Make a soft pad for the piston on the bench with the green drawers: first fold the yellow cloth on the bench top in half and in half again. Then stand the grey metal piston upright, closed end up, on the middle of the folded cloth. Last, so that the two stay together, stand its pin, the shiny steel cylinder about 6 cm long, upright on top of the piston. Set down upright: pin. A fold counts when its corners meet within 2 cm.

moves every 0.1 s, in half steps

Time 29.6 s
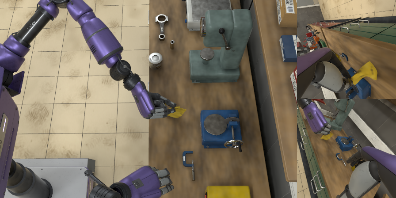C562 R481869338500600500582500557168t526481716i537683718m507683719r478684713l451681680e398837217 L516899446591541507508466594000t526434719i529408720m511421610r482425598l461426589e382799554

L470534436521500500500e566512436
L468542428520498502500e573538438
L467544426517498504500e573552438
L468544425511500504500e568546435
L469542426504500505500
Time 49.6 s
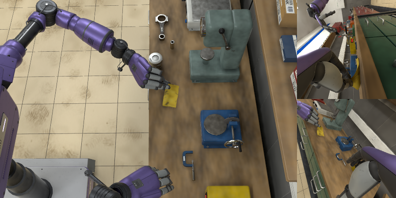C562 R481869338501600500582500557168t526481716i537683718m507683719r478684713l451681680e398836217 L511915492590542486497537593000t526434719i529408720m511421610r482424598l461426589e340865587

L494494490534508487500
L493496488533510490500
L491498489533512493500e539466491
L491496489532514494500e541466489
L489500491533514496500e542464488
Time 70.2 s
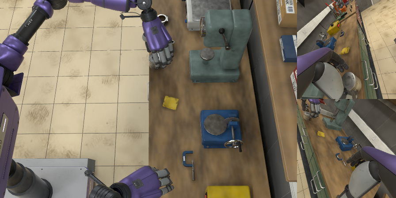C562 R481869338501600500582500557168t526481716i537683718m507683719r478684713l451681680e398837217 L494910537500600500458500591100t527480718i537354719m507352719r478351713l452348691e365821575

L497516500
L497516500
L497512500
L496510501t500501500
L496508501
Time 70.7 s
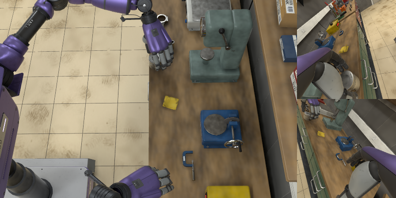C562 R481869338501600500582500557168t526481716i537683718m507683719r478684713l451681680e398837217 L494915537500600500458500591105t526484718i537352719m507352719r478351713l452348691e365822575

L496508501
L497506500
L497504500
hold
hold
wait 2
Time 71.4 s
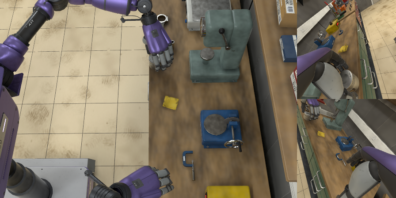C562 R481869338501600500582500557168t526481716i537683718m507683719r478684713l451681680e398837217 L494916537500600500458500591106t526484718i537352719m507352719r478351713l452348691e365823576

Lt500496500i500504500m500504500r500504500l500504500
Lt500488500i500512500m500512500r500512500l500512500
Lt500488500i500512500m500512500r500512500l500511500
Lt500489500i500512500m500512500r500512500l500511500
Lt500491500i500512500m500512500r500512500l500511500
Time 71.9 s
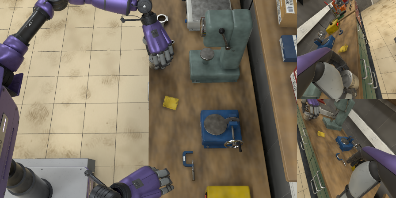C562 R481869338500600500582500557168t526481716i537683718m507683719r478684713l451681680e398837217 L494916537500600500458500591076t526470718i537368719m507366719r478367713l452363691e365823576

Lt500491500i500512500m500512500r500512500l500511500
Lt500502500i500501500m500501500r500506500l500505500
Lt501490498i500503499m500501499r500501500
Lt501477496i500508498m500504498
Lt502468494i499514497m500508498
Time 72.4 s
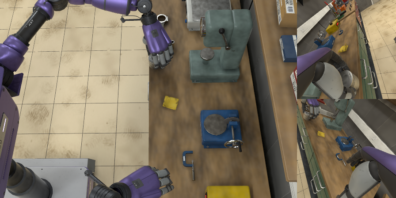C562 R481869338501600500582500557168t526481716i537683718m507683719r478684713l451681680e398837217 L494916537500600500458500591070t527466717i537372719m507369719r478374713l452371691e365823576

Lt501471494
Lt501469494i499518497m501512498r500503500l500503500
Lm501512497
hold
hold
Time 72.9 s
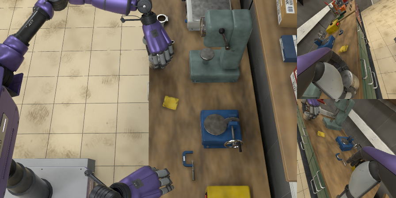C562 R481869338501600500582500557168t526481716i537683718m507683719r478684713l451681680e398837217 L494916537501600500458500591069t527466717i537373720m506369720r478377713l452374691e365823576

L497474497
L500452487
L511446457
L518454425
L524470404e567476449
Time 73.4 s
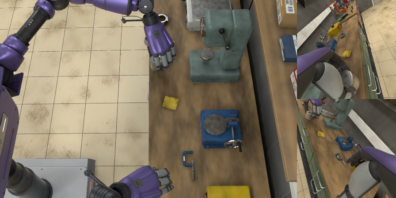C562 R481869338501600500582500557168t526481716i537683718m507683719r478684713l451681680e398837217 L498907526500600500458500591069t527466717i537373720m506369720r478377713l452374691e367820573

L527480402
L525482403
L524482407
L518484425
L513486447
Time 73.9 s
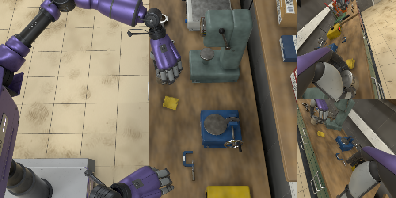C562 R481870338500600500582500557168t526481716i537683718m507683719r478684713l451681680e398837217 L504905502499600501458498591065t528464717i537376719m506368720r478377713l452374691e378814564

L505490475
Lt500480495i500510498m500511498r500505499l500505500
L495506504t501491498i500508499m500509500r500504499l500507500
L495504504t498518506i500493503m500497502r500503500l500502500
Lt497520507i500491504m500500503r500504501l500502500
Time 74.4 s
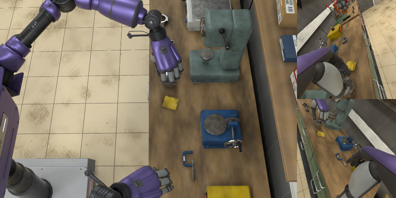C562 R481869338500600500582500557168t526481716i537683718m507683719r478684713l451681680e398837217 L505904501500600500458500591031t527443715i536389718m507383718r478381712l452379691e379814563

Lt499507503i500496501m500499501
Lt500504501i500499500m500500501r500501500
R497498500 L496498498t500505501i500497500m500499500r500499500l500499500
L500498500t500515501i500487501m500491500r500490500l500490500
L504496505t500520501i500481501m500483500r500484500l500482500
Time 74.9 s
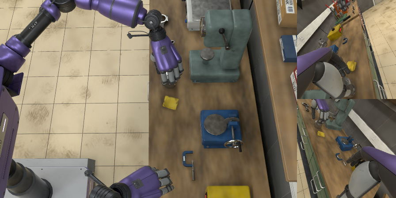C562 R481869338501600500582500557168t526481716i537683718m507683719r478684713l451681680e398837217 L506904500501600500458500591054t526458718i536378719m507377719r478377713l451373692e379814563

L511494509t500524500i500476500m500480500r500478500l501478500
L513494510t500522500i500478500m500479500r500481500l501482500
L516492513m500486500r500485500
L520490514l500493499
L524490516t500502500
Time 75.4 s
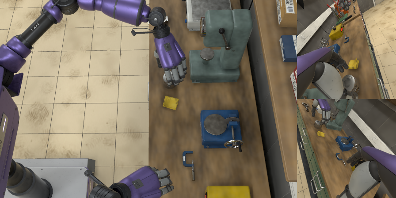C562 R481869338501600500582500557168t526481716i537683718m507683719r478684713l451681680e398837216 L510903503500600500459500591105t526483718i536352720m507353719r478352713l452350691e382815561

L524492516
L523494515l500499500
L520492514
L516492513502500499500
L513492510
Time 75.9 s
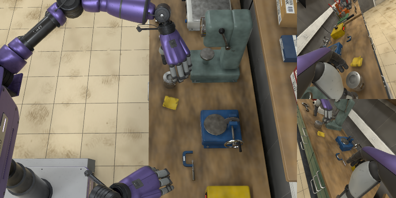C562 R481869338501600500582500557168t526481716i537683718m507683719r478684713l451681680e398837216 L517901508500600499459501591106t526484718i536352720m507352719r478351713l452347691e388816556

L508494506
L507496505
L503496503
hold
hold
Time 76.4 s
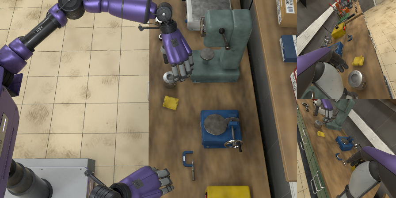C562 R481869338501600500582500557168t526481716i537683718m507683719r478684713l451681680e398837217 L519901509500600500459500591106t526484718i536352720m507352719r478351713l452347691e390816554

hold
hold
L487512488
L479530476
L479550476
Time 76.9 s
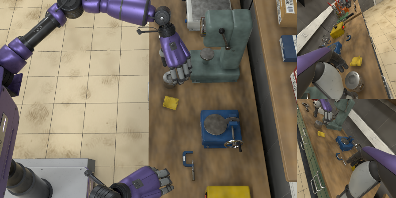C562 R481869338500600500582500557168t526481716i537683718m507683719r478684713l451681680e398837217 L517905505500600500458500591106t526484718i536352720m507352719r478351713l452347691e388817556

L486556483
L490554495
L494540500
L496518501
hold
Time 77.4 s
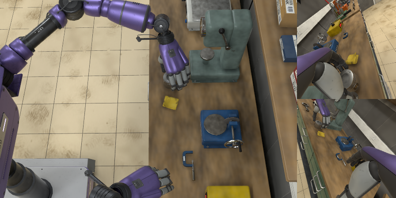C562 R481869338500600500582500557168t526481716i537683718m507683719r478684713l451681680e398837217 L516916504500600500459500591106t526484718i536352720m507352719r478351713l452347691e388822557

L497496500500500500500
hold
hold
Lt500496500i500504500m500504500r500504500l500505500
Lt500488500i500511500m500512500r500512500l500512500
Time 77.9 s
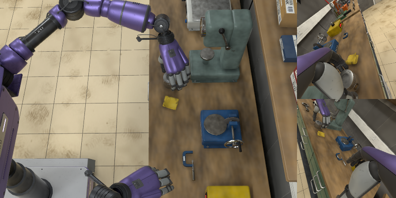C562 R481869338500600500582500557168t526481716i537683718m507683719r478684713l451681680e398837217 L516916504500600500459500591101t526482718i536355720m507355719r478354713l452352691e388822557

Li500511500m500512500r500512500l500512500
L496498501t500489500i500512500m500512500r500512500l500512500
Lt500491500i500512500m500512500r500512500l500512500
Lt500491500i500513500m500512500r500513500l500512500
Lt500502500i500501500m500500499r500505500l500504500
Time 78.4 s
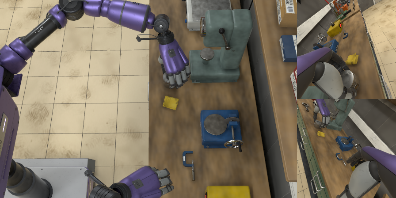C562 R481869338500600500582500557168t526481716i537683718m507683719r478684713l451681680e398837217 L516916504500600500459500591073t526470718i536371720m507371720r478374713l452371691e388822557

Lt501489498i500503499m500500499
Lt501476496i500509498m500504498l500498500
Lt502468494i500515497m500508498
hold
Lt502468494i499519497m501512498r500503500l500503500
hold
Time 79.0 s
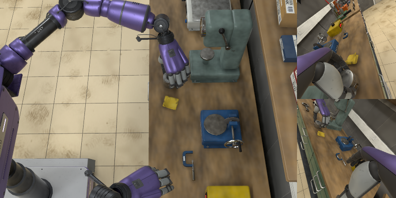C562 R481869338500600500582500557168t526481716i537683718m507683719r478684713l451681680e398837217 L515916504500600500459500591070t527467717i537370720m507369719r478375713l452372691e388822557

hold
hold
L497474500
L498454494e530492467
L498444473e532484463
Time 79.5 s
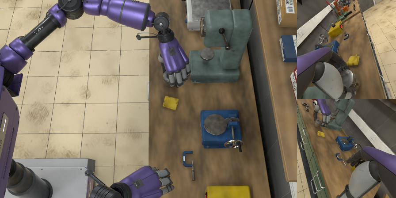C562 R481870338500600500582500557168t526481716i537683718m507683719r478684713l451681680e398837217 L516911503500600499459500591070t527467718i537371720m507369720r478377713l452374691e388820557

L495448447e533482459
L495466429
L495482420
L496490417
L496488417
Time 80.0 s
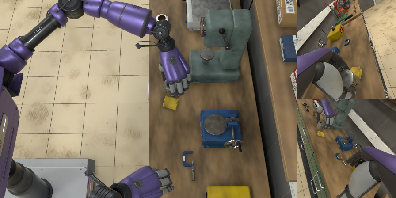C562 R481870338500600500582500557168t526481716i537683718m507683719r478684713l451681680e398837217 L515906483499600501458499591070t527467718i537370720m507369720r478377713l452374691e391813552

L493492420
L494500431
L495518457
L497530484
L496530501
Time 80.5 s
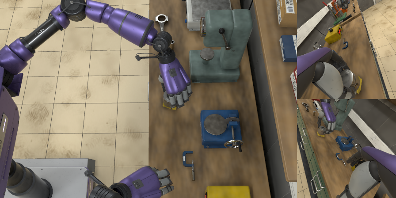C562 R481870338500600500582500557168t526481716i537683718m507683719r478684713l451681680e398837217 L515911471499600501459498591070t527466718i537370720m507369720r478377713l452374691e395812547

L497520503
L496510501
L497506500
L497504503
L497500503
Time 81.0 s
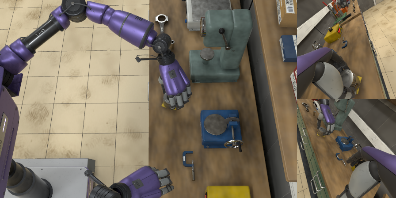C562 R481869338501600500582500557168t526481716i537683718m507683719r478684713l451681680e398837217 L515915471500600500459500591070t527466718i537370720m507369720r478377713l452374691e395815548

hold
hold
L497500500t500477496i499514498m501509498
Lt500492499i500505499m500503499
Lt500501500i500499500m500499500r500499500l500499500
Lt500502500i500498500m500498500r500497500l500497500
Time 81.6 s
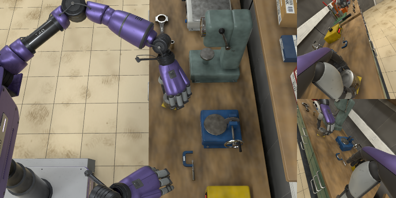C562 R481869338501600500582500557168t526481716i537683718m507683719r478684713l451681680e398837217 L515915471500600500459500591073t527468718i538370720m507369720r478377713l452374691e395815548

Lt500503500i500497500m500497500r500496500l500496500
Lt500503500i500496500m500496500r500495500l500495500
Lt500510500i499489500m500490500r500483500l500483500
Lt499511500i499489500m500490500r500482500l501486500
Lt499507499i500493499m500493499l501490500
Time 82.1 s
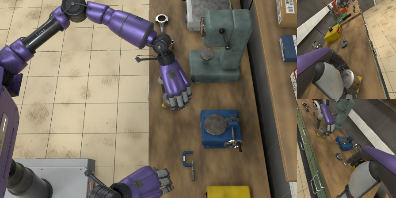C562 R481869338500600500582500557168t526481716i537683718m507683719r478684713l451681680e398837217 L515915471500600500459500591090t527476718i537360720m507360720r478363713l452359691e395816548

Li500498499l500495500
Lt500499500
Lt500500501
hold
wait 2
L497472503t500496499i500504500m500504500r500504500l500503500
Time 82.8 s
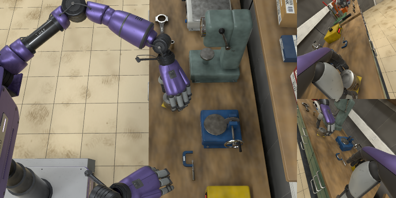C562 R481869338501600500582500557168t526481716i537683718m507683719r478684713l451681680e398837217 L515915471500600500459500591099t526481718i537356719m507355719r478355713l452352691e395816548

L498444504t500488499i500512500m500512500r500512500l500511500e516488473
L499422514500496500500t500488500i500512500m500512500r500512500l500511500
L497424531500492500500t500489500i500512500m500512500r500512500l500510500
L501456567500486500500t500491500i500512500m500512500r500513500l500511500
L503488597501480502500t500491500i500510500m500511500r500506500l500511500
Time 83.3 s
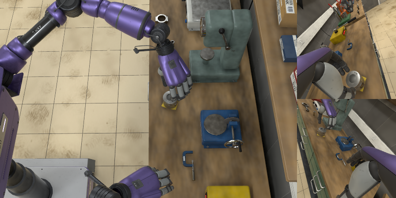C562 R480869337500600500582500557168t526481716i537683718m507683719r478684713l451681680e398837217 L515899478501600500453500588065t527464717i537374719m507373719r478373713l452368691e390808551

L505506611500476503500t500492500i500505500m500505500r500506499l500504500
L505504611498476501500t500500499l500503500
L503502610500478500500t500491498i500507499m500504499r500503500
L504500607502478499500t499500500i500501500m500501500
L504502607503476500500t500491499i500504499m500502499e501528510
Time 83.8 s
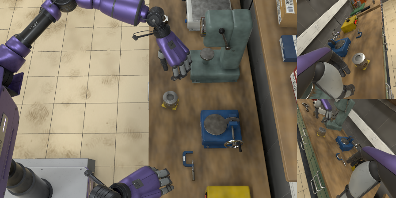C562 R481869338501600500582500557168t526481716i537683718m507683719r478684713l451681680e398837217 L517901507500600499435501576046t526455716i537383719m507381719r478379713l452375691e380811561

L504502607503476500500t500502502i500497501m500499501e504530507
L504504607503478500500t500497500i500501500m500501500
L504504607503478500500t500503501i500497501m500499501
L504502607503476500500t500502500
L504500607504476499500i500498500m500499500
